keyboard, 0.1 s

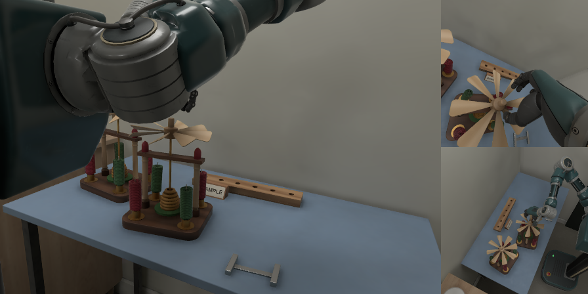R -106 137 800, 2 100 1, 67 -2 75, 55, tips 15 11 124, 24 81 125, 6 82 125, -10 40 66, -21 39 60. Base. Camera 1248, 2 28 96, 100 -6 0

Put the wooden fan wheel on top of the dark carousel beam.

> d17 r10 s8 q2
